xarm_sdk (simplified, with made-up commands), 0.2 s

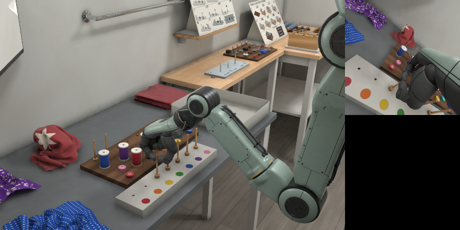R 485 241 86, 8 3 -100, 88 46 8, 0, tips 22 43 128, 25 65 131, 8 54 76, -14 51 68. Base. Camera -435 684 701, 80 -43 -41, -47 -88 1
arm.set_servo_cartesian([485.1, 240.8, 86.1, 175.4, 0.6, 117.4])
arm.set_gripper_position(0)
arm.move_thumb(22.0, 43.5, 127.8)
arm.move_index(24.9, 65.3, 130.9)
arm.move_middle(8.4, 54.4, 75.9)
arm.move_ring(-13.7, 51.1, 67.7)
base.move(0.0, 0.0, 0.0)

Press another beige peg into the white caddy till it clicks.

arm.set_servo_cartesian([487.1, 240.7, 101.0, 175.3, 0.7, 117.4])
arm.set_gripper_position(19)
arm.move_thumb(22.0, 38.5, 127.8)
arm.move_index(23.9, 70.3, 129.9)
arm.move_middle(8.4, 54.3, 76.9)
arm.move_ring(-13.7, 50.8, 68.3)
base.move(0.1, 0.0, 0.0)
